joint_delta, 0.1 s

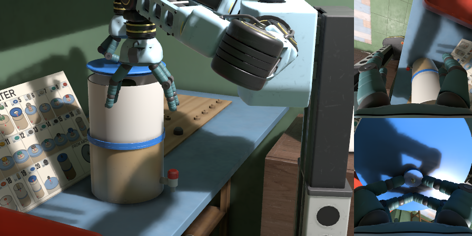R joints 114 4 -91 85 -67 92 61, 397 68 333, 0 0 -100, -94 -35 0, 25, tips 19 -20 108, 19 21 108, -19 5 107, -19 -5 107. L joints 136 81 -112 132 -69 102 50, 330 285 317, 0 0 -100, 100 -5 0, 112, tips 18 66 131, 19 -66 131, -19 -66 131, -19 66 131. Torso joints 792. Base. Camera 169 1370 640, 8 -95 -31, -100 -8 1

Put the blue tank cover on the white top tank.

R501505500507500500501485t500508496i500487492m500491493r500509493 Li500500500m500500500r500500500 B500500500
